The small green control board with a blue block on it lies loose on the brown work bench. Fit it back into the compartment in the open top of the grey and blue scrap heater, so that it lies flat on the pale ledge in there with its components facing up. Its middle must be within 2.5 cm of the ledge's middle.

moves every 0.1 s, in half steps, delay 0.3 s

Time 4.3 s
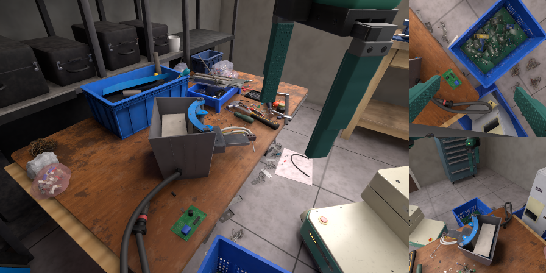C536 R530542317500600500518500402128e558476409

hold
R487500505500502500500
R468500511500508500500
R444506517500514500500
R425514523500518500493
R415528528500522500500
R415544528500524500477
R420560525499524501500
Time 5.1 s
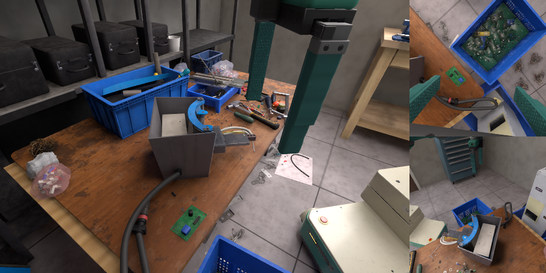C536 R522542320500600500511500401128e558477409

R430574520500524503473
R443584518500524503500
R452592513500524503484
R461596513500524503500
R469600507501524501485
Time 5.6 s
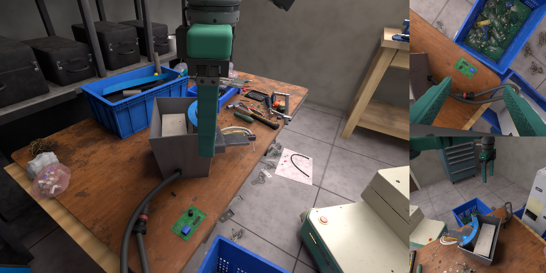C536 R501557327501600500489500401089e556484407

R475602507500524503500
R480604504499524501484
R485602505499524501500
R490604502500522503494
R493604502500524503500
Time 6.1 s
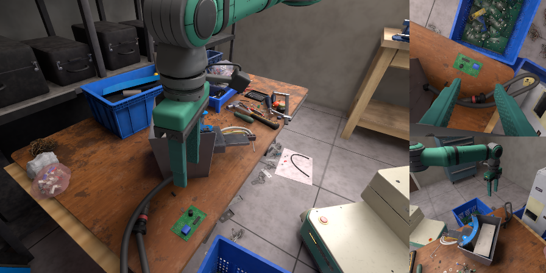C536 R492584330501600500467500406044e556498402

R497604500500524500500
R497600500500520500500e512562473
R497598500500516503500
R500582500500510503500
R500560500
